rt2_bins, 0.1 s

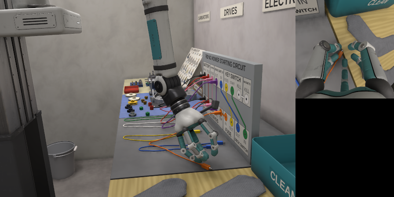R 574 -247 49, 38 -48 -79, -90 -38 -19, 38, tips 0 -27 147, 26 -8 147, 15 22 147, -16 22 147, -26 -8 147. Base. Camera 375 -941 416, 5 97 -25, 100 -6 -6

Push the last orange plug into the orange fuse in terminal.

0 128 128 128 128 128 128 193 128 128 128 128 128 128 128 128 128 128 128 128 128 128 128 128 128 128
